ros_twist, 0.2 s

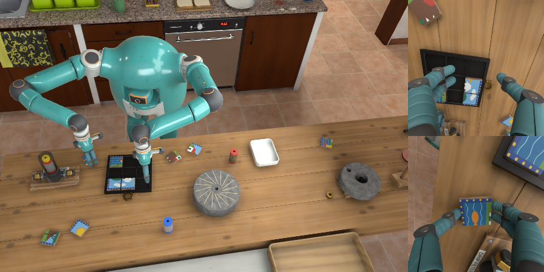R 417 -206 17, 0 0 -100, 82 57 0, 54, tips 0 -36 146, 12 35 147, -12 35 147. L 526 79 106, 1 1 -100, 97 23 1, 76, tips 0 47 145, 12 -46 147, -12 -46 147. Base. Camera 1355 312 1338, -65 0 -76, -6 100 4

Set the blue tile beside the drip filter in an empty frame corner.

right_twist: {linear: {x: -0.004, y: 0.000, z: 0.046}, angular: {x: 0.00, y: 0.00, z: 0.00}}
right_gripper: {position: 0.037}
right_thumb: {thumb_x: 0.000, thumb_y: 0.036, thumb_z: -0.010}
right_index: {index_x: 0.000, index_y: -0.022, index_z: -0.005}
right_middle: {middle_x: 0.000, middle_y: -0.029, middle_z: -0.005}
left_twist: {linear: {x: -0.040, y: 0.238, z: 0.037}, angular: {x: 0.01, y: 0.01, z: 0.30}}
left_gripper: {position: 0.076}
left_thumb: {thumb_x: 0.000, thumb_y: 0.000, thumb_z: 0.000}
left_index: {index_x: 0.000, index_y: 0.000, index_z: 0.000}
left_middle: {middle_x: 0.000, middle_y: 0.000, middle_z: 0.000}
cmd_vel: {linear: {x: 0.000, y: 0.000}, angular: {z: 0.00}}
